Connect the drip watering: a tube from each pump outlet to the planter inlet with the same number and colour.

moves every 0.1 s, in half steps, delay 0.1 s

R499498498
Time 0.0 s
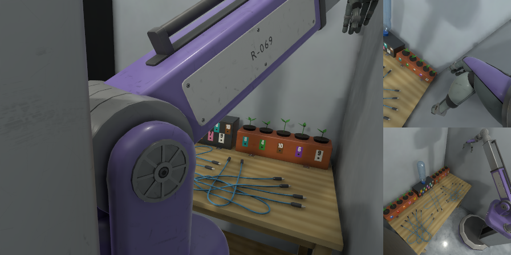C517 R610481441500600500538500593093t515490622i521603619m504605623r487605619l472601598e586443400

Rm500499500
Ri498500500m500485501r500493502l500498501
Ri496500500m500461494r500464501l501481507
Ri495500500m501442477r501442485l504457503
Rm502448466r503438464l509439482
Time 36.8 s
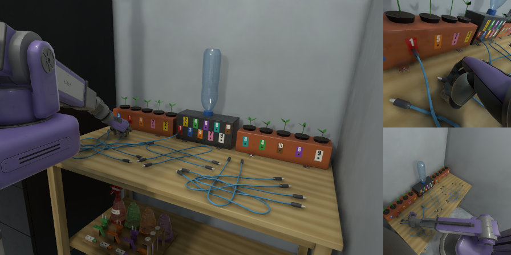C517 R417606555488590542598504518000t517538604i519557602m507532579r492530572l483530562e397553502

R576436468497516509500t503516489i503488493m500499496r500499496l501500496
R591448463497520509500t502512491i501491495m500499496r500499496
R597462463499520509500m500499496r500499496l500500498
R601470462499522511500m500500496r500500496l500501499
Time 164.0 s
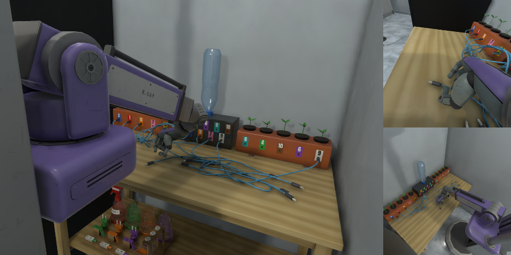C517 R471601481466590472440503580009t517528604i518567605m507536587r491531578l482532570e494548455

R490508495500494500500
R480520490499486498500
R472538486497482499500
R472550486497482499500
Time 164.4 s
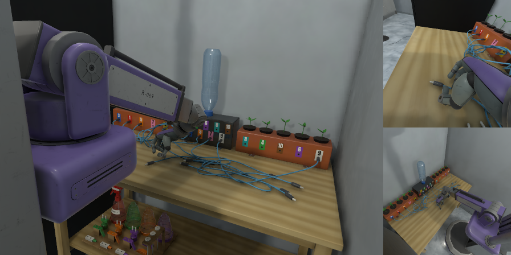C517 R468604479469590470436504576009t517528604i518567605m507536587r491531578l482532570e492551456

R480546490500488500500
R490534495500494500500
R497516497
R499508498
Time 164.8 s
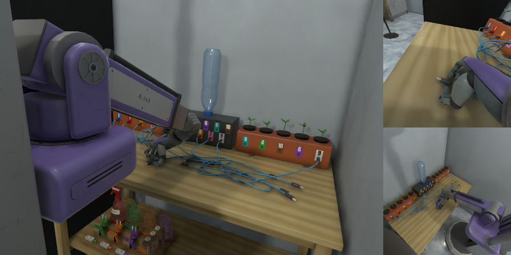C517 R465612478471590467430504572008t517528604i518566603m507536587r491531578l482532570e490557457

Ri499501502
Ri499501503
hold
Rt500503500i499499502
Rt500505500i500497501
hold
Rt500504500i500497501
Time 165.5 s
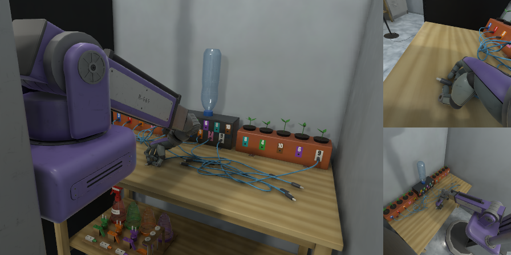C517 R465612478471590467430504571004t518531604i518563603m507537587r491531578l482532570e490557457

R501506497500500500500i500497501
Ri500497501
Rt499502501i500497501
Rt499503499i500497499m500500499
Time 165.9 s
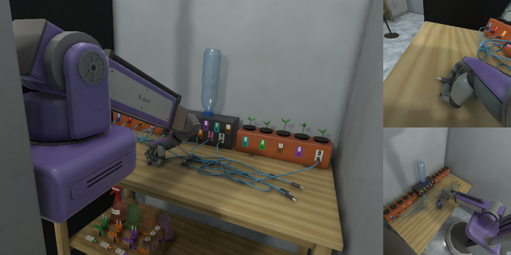C517 R465612478471590467430504571000t518534603i519559603m507537587r491531578l482532570e490557457

Rt501513493i503489493m500498496r500499496l501500497
Rt502522486i504481486l502499496
R499486504500504500500t502523485i503479483m500498496r500499496
R496456514499514498500t503525483m500498496r500499496l502499496
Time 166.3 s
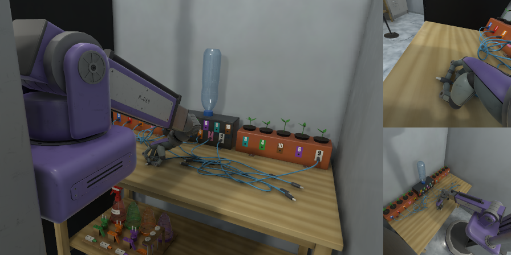C517 R465612478471590467430504571000t518536603i523557602m507535584r491531576l483532567e490556457

R493436534497532499500i502481486m500498496r500499496l501499496
R486434558497554499500t505521485i503485490m500499496r500499496l501499496
R481448576500570500500t504518487i502487492m500499496r500499496l501499496
R480464579502576499500t504520484i503484489m500499496r500499496l501500496
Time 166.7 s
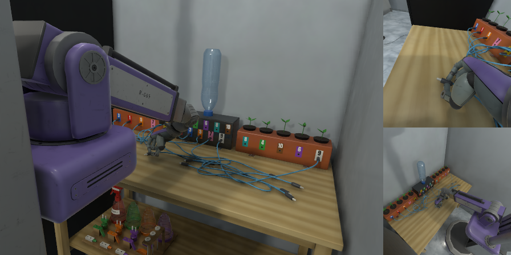C517 R462601487464590474451506587000t517537605i520556602m507533579r492530572l483530562e485546456

R478474579502576499500t504523482i504482487m500499496r500499496
R478480579502578499500t505525479i505480484m500499496r500499496
R478484577504578499500t505526478i505479483m500499496r500500496l500501498
R477486575503578497500r500500496
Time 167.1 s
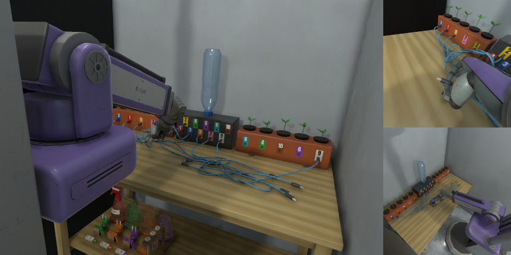C517 R458596503457590495501507600000t517537605i519556602m507532574r492528568l484530558e472542456

R477488569503576497500m500500497
R478490565503574497500t505526477m500501498r500500497
R478494560503572497500
R477496556503572497500
